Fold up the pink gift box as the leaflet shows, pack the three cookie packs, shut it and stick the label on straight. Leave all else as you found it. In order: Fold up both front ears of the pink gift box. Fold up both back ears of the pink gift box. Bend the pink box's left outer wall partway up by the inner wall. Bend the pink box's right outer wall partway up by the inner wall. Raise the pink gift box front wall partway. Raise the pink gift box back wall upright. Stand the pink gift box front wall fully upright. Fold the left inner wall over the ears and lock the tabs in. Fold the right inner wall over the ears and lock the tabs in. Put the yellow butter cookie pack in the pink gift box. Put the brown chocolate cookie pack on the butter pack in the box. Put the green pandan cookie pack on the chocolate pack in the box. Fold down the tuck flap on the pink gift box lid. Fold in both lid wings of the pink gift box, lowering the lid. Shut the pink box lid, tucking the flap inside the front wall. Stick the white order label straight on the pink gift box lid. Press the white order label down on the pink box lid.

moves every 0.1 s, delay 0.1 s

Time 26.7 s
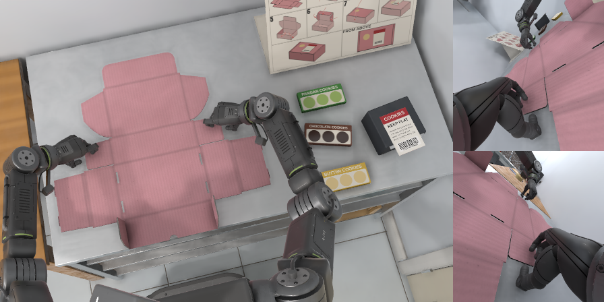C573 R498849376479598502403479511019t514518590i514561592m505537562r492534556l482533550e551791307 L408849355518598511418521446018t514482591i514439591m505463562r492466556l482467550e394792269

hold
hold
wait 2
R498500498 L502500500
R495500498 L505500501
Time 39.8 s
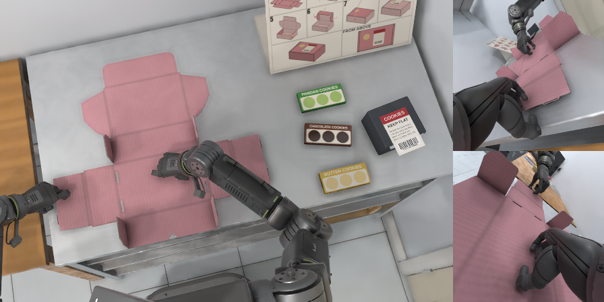C573 R466850341500600500401500512019t514517590i514561590m505537562r492534556l482533550e547801294 L392849323517598512418521447019t514482590i514439591m505463562r492466556l482467550e379792239

hold
Ri500501502 L501499500
L506499502499500500500
L511499504
L516497505500500498500
Ri499501503 L518493505501500497500
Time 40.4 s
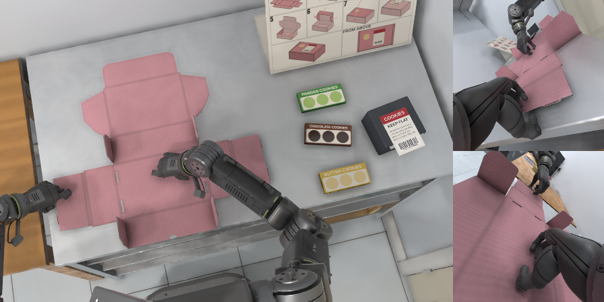C573 R466850341500600500401500512018t514518590i514561590m505537562r492534556l482533550e547801294 L393849324517598511418521447019t514482590i514439591m505463562r492466556l482467550e379793239

L517485503502500497500
Rt499500501 L514477502
Ri499502503 L511471502
Rt499500501 L511470502
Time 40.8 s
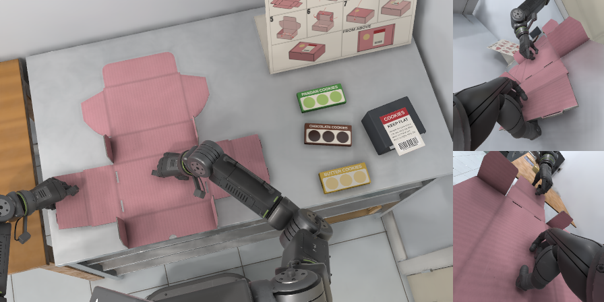C573 R466850341500600500401500512018t514518590i514560591m505537562r492534556l482533550e547801294 L399845325520597513419524447019t514483590i514439591m505463562r492466556l482467550e379793239

L514470503
Ri499503503 L518472503
L520472504
L523472505
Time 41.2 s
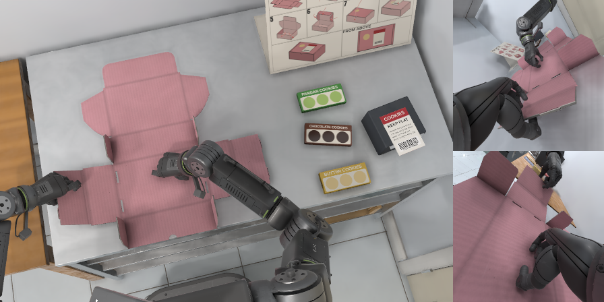C573 R466850341500600500401499512018t514518591i514560591m505537562r492534556l482533550e547801294 L403835326520597513419524447019t514483590i514439591m505463562r492466556l482467550e377791238

L528472506
L533472507
Ri499504503 L537473508
L539476508t500499500
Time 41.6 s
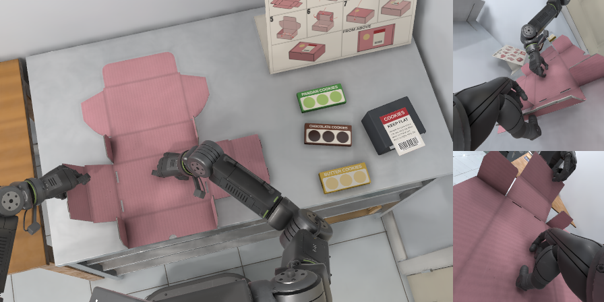C573 R466850341500600500401499512018t514518591i514560591m505537562r492534556l482533550e547801294 L412825329520597513419524447019t514483590i514439591m505463562r492466556l482467550e376790240

L541480509
L541485509
Ri499504503 L531492507
L515498503
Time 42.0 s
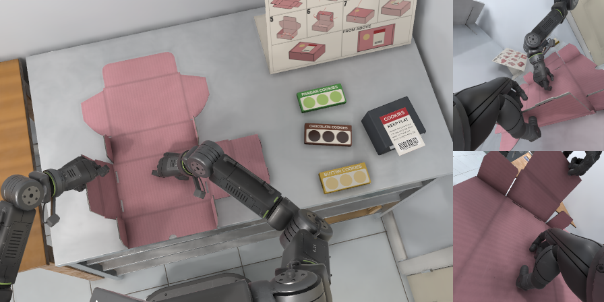C573 R466850341500600500401499512018t514518591i514561591m505537562r492534556l482533550e547801294 L425817331520597513418523447020t513484591i514439591m505463562r492465556l482467550e379791245

Rt500499501 L492504499499500500500t502497499r500501499
Ri499504503 L475508495t502496499r500502499
L464512492498499501500
Ri499505503 L460514491498499502500
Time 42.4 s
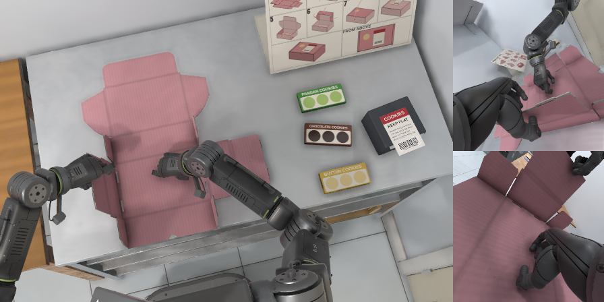C573 R466850341499600500401499512018t514518591i514561591m505537562r492534556l482533550e547801294 L426817332519597512418523447020t513484591i514439591m505463562r492466555l482467550e379791246

L454517490t501496499l500501500
L449516488
L445500488500500500500
Rt500498500 L447484488t500501500r500499500
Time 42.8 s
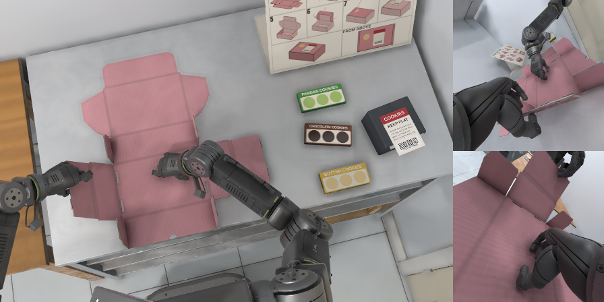C573 R466850341499600500401499512018t514518591i514561591m505537562r492534556l482533550e547801294 L410823328518598511418521447017t514480590i514439591m505463562r492467555l482467550e375788240

L463480492t500502501
L482488496
hold
hold
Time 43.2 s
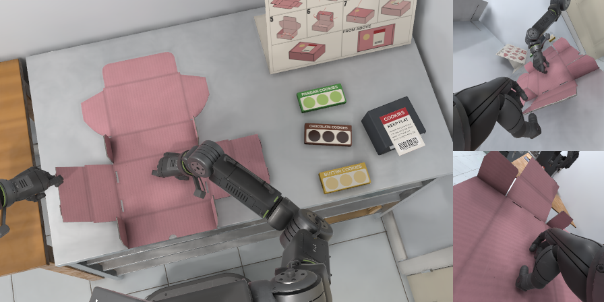C573 R466850341499600500401499512019t514517590i514561591m505537562r492534556l482533550e547801294 L396818325518598511418521447018t514481590i514439591m505463562r492466555l482468550e370783237

hold
Ri499506504
hold
hold
Rt499500501 L501500500
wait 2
L501500500t500501501i500499502m500500501
Lt500505507i500494509m500499510r500501504l500500501
Lt500515512i501483513m499492526r499498523l501502512
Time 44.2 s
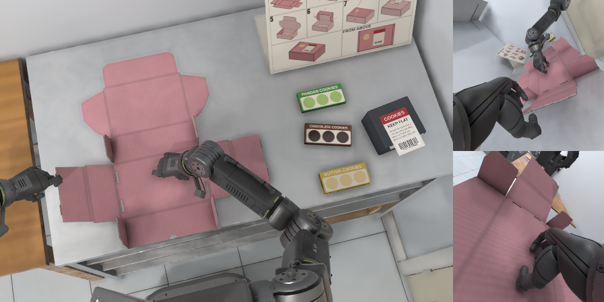C573 R466850341499600500401499512019t514517591i514561591m505537562r492534556l482533550e547801294 L396818325518598511418521447018t514482591i514438592m505463563r492466555l482468550e370783237

Lt499523511i502478510m498468539r498476543l499491532
Lt499523506i504482504m499450531r498448541l495464539
Ri498507503 Lt499514501m500462516r499449523l493446523
Li502496499m500478501r500470505
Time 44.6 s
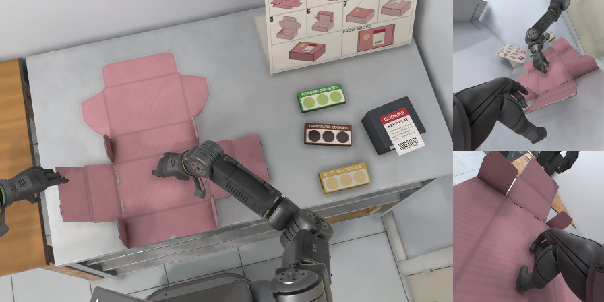C573 R466850341499600500401499512019t514517591i514561591m505537562r492534556l482533550e547801294 L396818325518598511418521447066t514504604i516415605m503436603r490446598l481459583e370783237

Lt499502499m500490499r500487498l499479495
Rt500500499 Lm500493500r500493499l500491496
Rt500500499 Lt500501500i500499500
R502504499 L503499500
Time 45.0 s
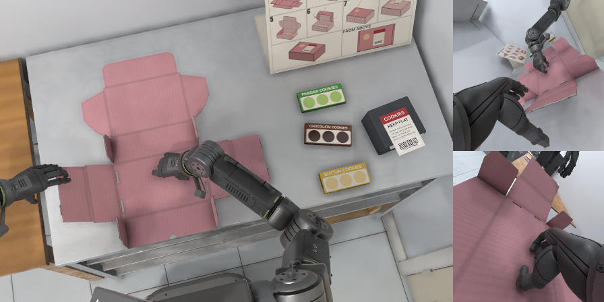C573 R466850341499600500401499512019t514518591i514561591m505537562r492534556l482533550e547801294 L396818325518598511418521447081t513510603i518412604m504413605r490414603l476416588e370783237

R505493500500500500500 L518496502499499502500
R510481501500500502500t500500501 L537492505498499503500
R513469503501500503500 L551488507497498504500
R518464503501500504500i501496498 L557486507497498505500
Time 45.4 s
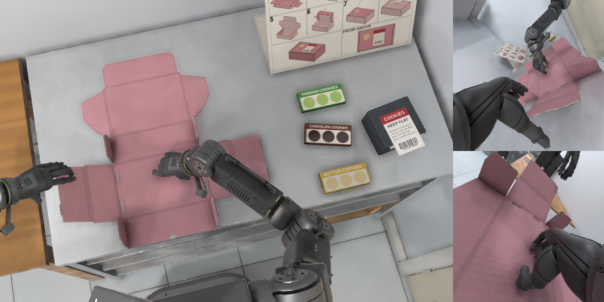C573 R467848341499600500401499512022t514518590i513567594m505537562r492534556l482533550e549801294 L401817326516598510418519446081t513511603i518411604m504410605r490410602l476412586e370784238

R531473505501500504500i501494497 L558486506497498505500
R547485509500500505500 L558487507498498505500e509502529
R558495512500500505500 L559497510498498504500e514505533
R563499513500500505500i500499500 L560509513497497504500
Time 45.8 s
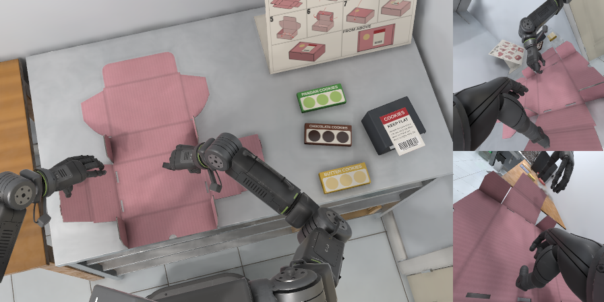C573 R477838343494600501401494512020t514517591i514562592m505537562r492534556l482533550e559797294 L420813329510599506419511443081t513511603i518411604m504410605r490410602l476412586e373786246

R564499513501500505500i500499500 L562519514497497504500
R564499513501500505500 L562522515497498505500
R564499513501500505500 L562523515498498505500e537512536
R564499513501500505500 L559524514498498504500e537508535
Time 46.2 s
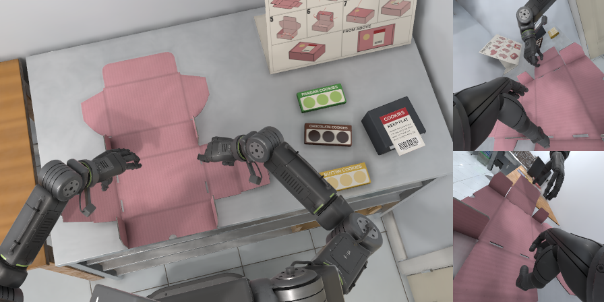C573 R498838348487599502402487512019t514518591i514561592m505537562r492534556l482533550e573792290 L441818334504600502420505440081t513511603i518411604m504410605r490410602l476412586e383791258

R564499514500500505500 L542529509499498503500
R561500513500500505500 L522536504
R543512508 L506541500500500500500
R521525503 L500542499
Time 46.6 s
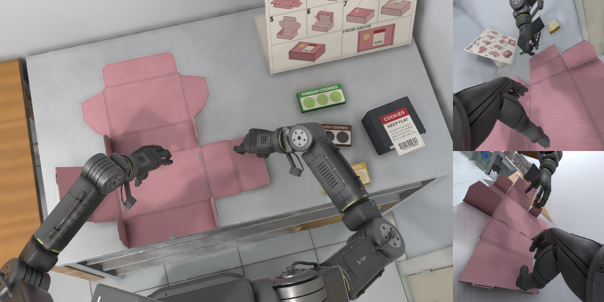C573 R521837353481598502403480512019t514518591i514561592m505537562r492534556l482533550e582787286 L457828338500600500421500438081t513510603i518411604m504410605r490410602l476412586e393794266

R505528500 L498536499
R500522499 L499529499
R499516499 L499524499
R500513499 L500521498
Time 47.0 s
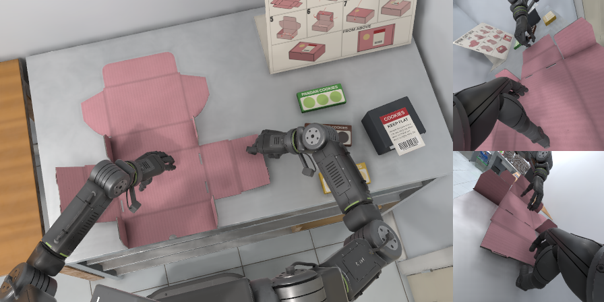C573 R526846355479598502403479512019t514518591i514561592m505537562r492534556l482533550e580789286 L457841338500600500421500439081t513510603i518411604m504410605r490410602l476412586e396797264

R499508499 L499514498
L499507499
hold
hold
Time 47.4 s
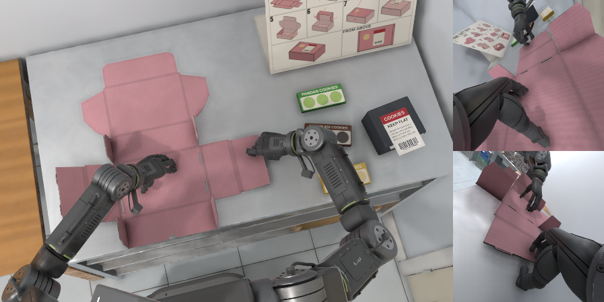C573 R526849355479598502403479512019t514518591i514561592m505537562r492534556l482533550e578790286 L458846338500600500421500439081t513510603i518411604m504410605r490410602l476412586e397798263

hold
Lm499500500
hold
Lm499500500
hold
R499500500
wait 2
Lm498501501
L499502499
R500499499 L499505499
L499508499
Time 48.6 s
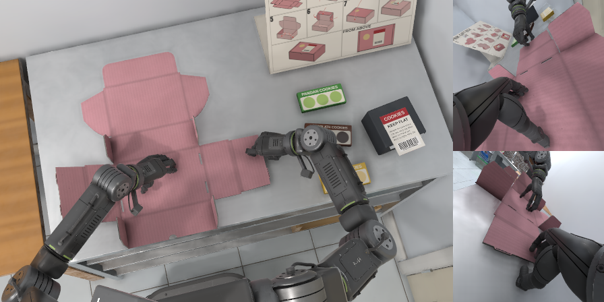C573 R526849355480598502403479512019t514518591i514561592m505537562r492534556l482533550e578790286 L458846338501600501421501439081t513510603i518411604m504410605r490410602l476412586e397798263

L499510499
L499511499
Lm499500502
hold
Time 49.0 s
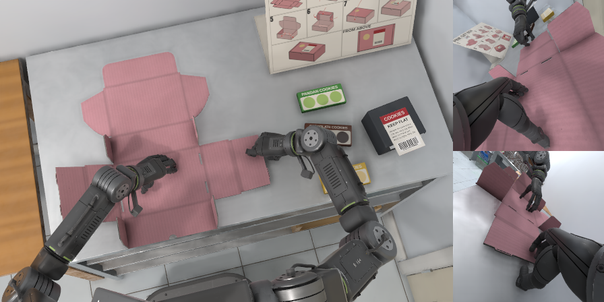C573 R526849354480598503403479512019t514518591i514561592m505537562r492534556l482533550e578790286 L458847338502600502421503439081t513511603i518411604m503411604r490410602l476412586e398798263

L498510499
hold
Lm498499502
R497500500 L498511499
R492501500 L498512499t500498500
R487500499500500501500 L498513499m498498502
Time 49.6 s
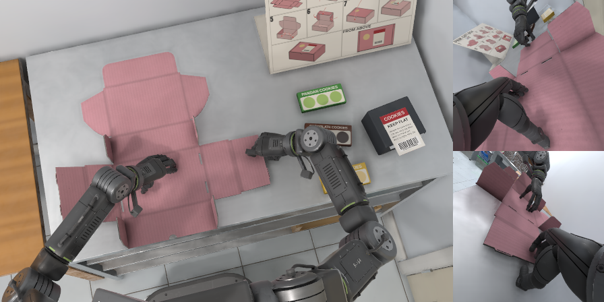C573 R526849354480598503403479512019t514518591i514561592m505537562r492534556l482533550e578790286 L458847338502600503421503439081t513511603i518411604m504411605r490410602l476412586e398798263

R483497498501500503500
R483490497501500504500 Lt500498501
R484482498t501502499 Lt500497501
R487475499
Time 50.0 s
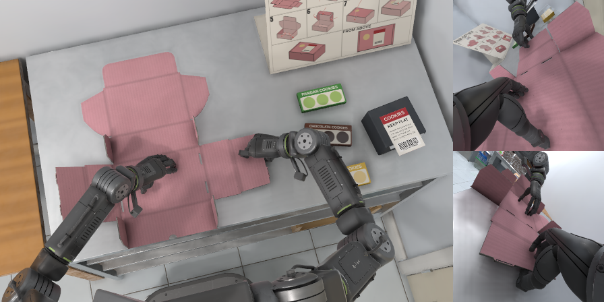C573 R520847353477597503404476512019t513517591i514561592m505537562r492534556l482533550e577791286 L458847338502600503421504439081t513512603i518411604m504411605r490410602l476412586e397798263

R489472499 Lm498498502
R488471499
R485472498
R481473497 Lt500496501
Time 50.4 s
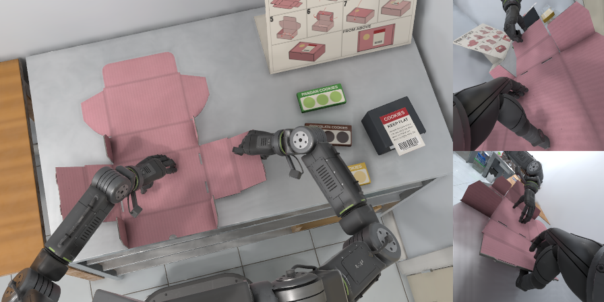C573 R516837352476597504404476512019t514517590i514561592m505537562r492534556l482533550e580789285 L458847338502600503421504439081t513511603i518411604m504411605r490410602l476412586e397798263

R479474497 Lm498497502
R476474496 Lt500495501
R471473495 Lt500494501
R465474494
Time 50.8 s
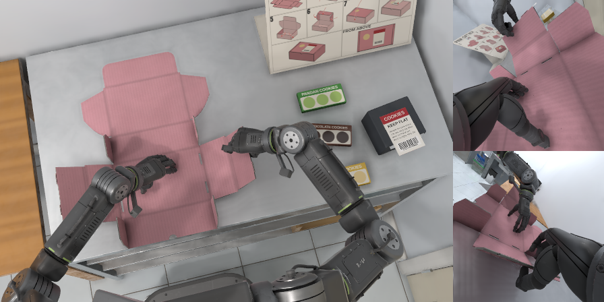C573 R509828351476597504404476512019t514517590i514561592m505537562r492534556l482533550e581787287 L458847338502600503421504439081t513511603i518411604m504410606r490410602l476412586e397798263

R462476494 Lt500494501
R460479494 L500514500
R459483493t501502500 Lt500496500
R463489494r500499499
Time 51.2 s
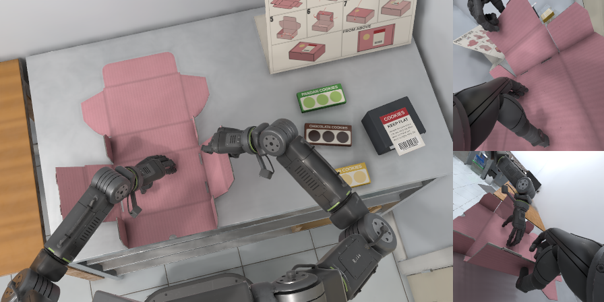C573 R496819347477597504404476512020t513516591i514561592m505537562r491535556l482533550e578788290 L457847338502600503421503439081t513510603i518411604m503410606r490410602l476412586e397798263

R476496497t502503500 Lt500497500m498499501
R495502501t502504499
R516507506499501500500
R531511509499501499500t503505499
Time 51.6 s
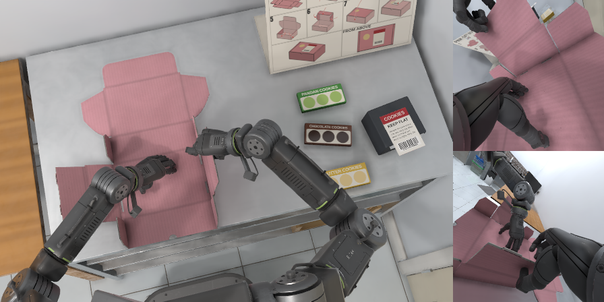C573 R489816346477597504403476511020t513516591i514561592m505537562r491534556l482533550e573790293 L457847338502600503421503439081t513510602i518411604m503410605r490410602l476412586e397798263

R539514511499500498500r500499499 Lt500496501
R543516512499500498500 Lm498499501
R549519513
R553511514 Lm498499501
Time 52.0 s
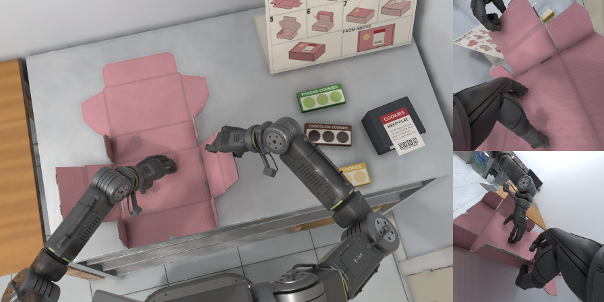C573 R502821349479598503403478512017t515519590i514561592m505537562r491534555l482533550e579787291 L458847338502600503421503439081t513511602i518411604m503410605r490410602l476412586e397798263

R556493514t500501500
R547481512t499498500
R529483508r500500501
hold
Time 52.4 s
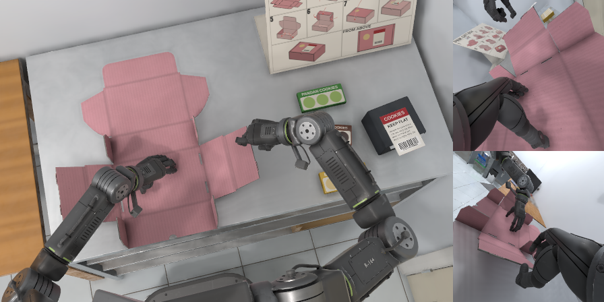C573 R520819353479598503403478512017t515519590i514561592m505537562r492533555l482533550e586781288 L458847338502600503421503439081t512511602i518411604m503410605r490410602l476412586e397798263

Rt499499500
R500501502
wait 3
R500503503 Lt501496501
R500503504
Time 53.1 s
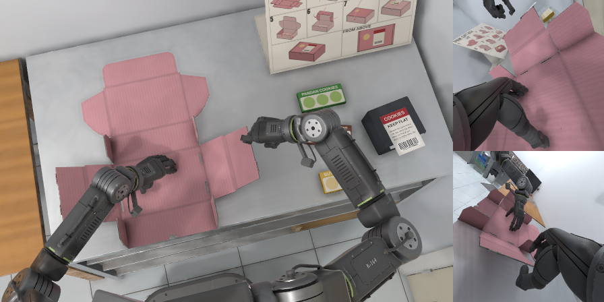C573 R522817353479598503403479512018t514518590i514561592m505537562r492533556l482533550e588780287 L458847338502600503421503439081t512511602i518411604m503410605r490410602l476412586e398798263

hold
Lm498499502
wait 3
Lt501495501
Rt500497504i500504505m500500504r500500501
Rt500490511i500513512m499503519r500499512l501498505
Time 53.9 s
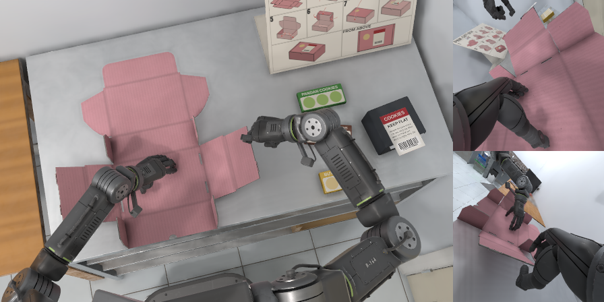C573 R522818354479598503403479512018t514518590i514561592m505537562r492533556l482533550e587780288 L458847338502600503421503439081t513511602i518411604m503410605r490410602l476412586e397798263

Rt502479513i501522512m498522536r499509534l501501524
Rt501477509i503520507m499542536r497538545l497523539 Lt501496501
Rt499482503i502513501m499549523r498551533l493548532
Ri503506499m500529508r499545512l493548513
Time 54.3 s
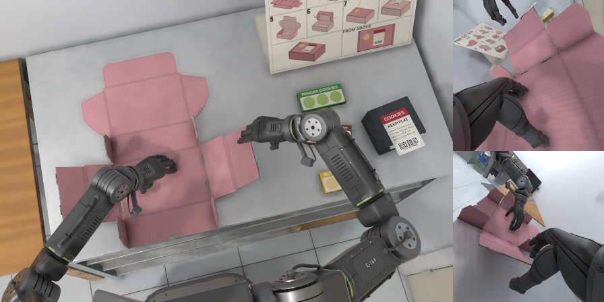C573 R522818354479598503403479512067t515496604i515585605m504565603r490553599l481542584e587780288 L458847338502600503421503439081t513511602i518411604m503410605r490410602l476412586e397798263

Rt498496499m500516500r500525500l496533497
Rr500512498l500514495
Rr500505499 Lm498499502
R499501501t500501500i500496501m500499500r500500499l501500500
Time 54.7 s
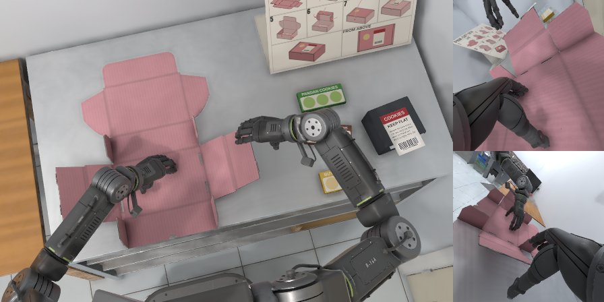C573 R522818354479598503403479512081t513489603i517589604m503589605r489589603l476586587e587780288 L458847338502600503421503439081t513511602i518411604m503410605r490410602l476412586e397798263

R494500486502497498500t500507501i500489501m500492500r500493500l501495503
R487498466504494496500t500512501i500484501m500488500r500488500l500490504
R482497450505492494500t500515501i500487500m500488500r500488500l500491504
R480496444506491493500t500513500i500488500m500488500r500488500l500492502
